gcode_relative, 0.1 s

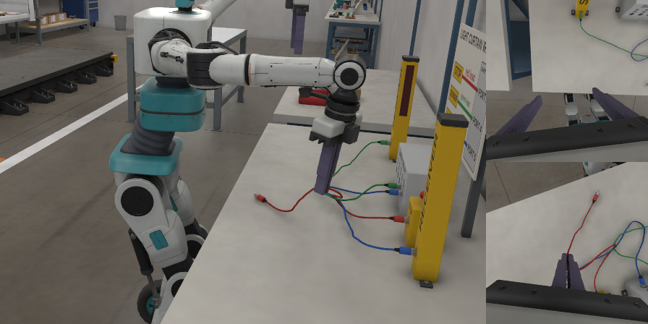R 431 -590 127, -11 9 -99, 63 78 0, 4. L 423 122 327, 0 0 -100, 0 -100 0, 128. Base. Camera 239 -1685 573, 1 94 -34, 100 0 5

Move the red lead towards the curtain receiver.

T1 G91 G1 X-5.8 Y-7.2 Z-16.7 A-0.2 B-0.2 C-0.7 S0.0
